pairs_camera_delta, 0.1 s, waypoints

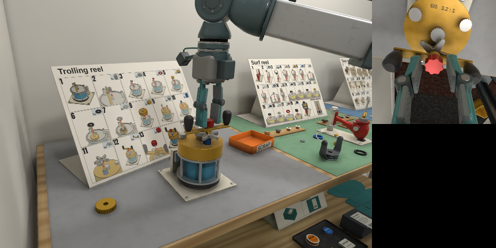R 50 -13 549, -4 95 32, 73 -19 66, 34. Base. Camera 336, 3 -95 -32

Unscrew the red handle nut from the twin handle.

position x=+0 y=+0 z=+0 rotation rx=-1.9 ry=+53.4 rz=+17.8 | base forward=+0 left=+0 turn_left=+0.0
